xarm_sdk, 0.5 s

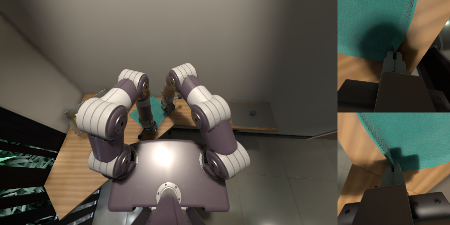R 432 7 839, 0 0 -100, 77 63 0, 4. L 284 124 821, 1 0 -100, -63 -78 -1, 5. Base. Head 0 63. Camera 6 1 1658, 45 0 -89, 0 -100 0
right.set_servo_cartesian([431.8, 6.8, 839.2, 179.8, 0.0, 129.2])
right.set_gripper_position(40)
left.set_servo_cartesian([284.0, 123.6, 820.9, -179.5, -0.4, -38.9])
left.set_gripper_position(46)
base.move(0.0, 0.0, 0.0)
head.move(0.1, 62.9)

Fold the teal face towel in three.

right.set_servo_cartesian([431.6, 6.6, 839.4, 179.8, 0.1, 129.3])
right.set_gripper_position(16)
left.set_servo_cartesian([283.9, 124.0, 838.0, -179.6, -0.3, -38.9])
left.set_gripper_position(0)
base.move(0.0, -0.1, 0.0)
